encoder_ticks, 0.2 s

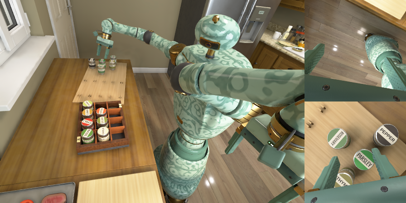R joints 78 85 -55 65 -111 104 -88, 471 -635 121, 31 22 -93, 57 -82 0, 61. L joints 126 -14 64 102 -3 149 18, 348 452 338, 0 0 -100, 0 -100 0, 110. Torso joints 243. Base. Camera 651 509 649, -39 -68 -63, -91 40 13
2930,3012,1422,2787,789,3226,1051,61,3482,1892,2774,3210,2008,3747,2252,110,243,0,0,2048

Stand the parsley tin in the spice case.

2913,3001,1417,2738,800,3207,1016,61,3482,1892,2774,3210,2009,3746,2252,110,243,0,0,2048
